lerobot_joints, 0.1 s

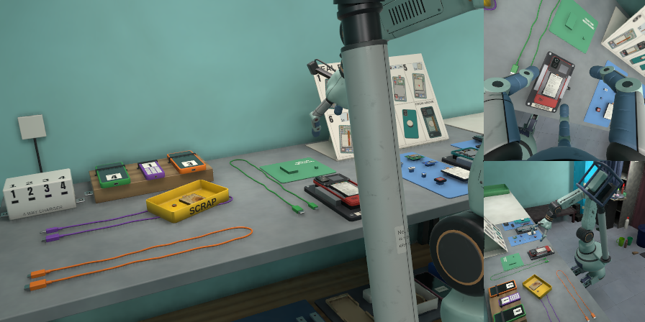R joints -5 -29 122 -14 43 103, 399 -9 180, 52 -10 -85, -5 -99 9, 88, tips 0 -52 146, 45 26 147, -45 26 146. Torso joints 25. Base. Camera -443 540 440, 89 -33 -32, -37 -93 -6
{"j1.pos": -4.7, "j2.pos": -28.9, "j3.pos": 121.7, "j4.pos": -13.7, "j5.pos": 42.8, "j6.pos": 103.1, "grip.pos": 62, "thumb_x.pos": 0.0, "thumb_y.pos": -52.1, "thumb_z.pos": 146.3, "index_x.pos": 45.0, "index_y.pos": 26.3, "index_z.pos": 146.8, "middle_x.pos": -45.0, "middle_y.pos": 26.0, "middle_z.pos": 146.4, "t1.pos": 24.7, "forward.pos": 0.0, "left.pos": 0.0, "turn_left.pos": 0.0}

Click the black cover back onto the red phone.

{"done": true}
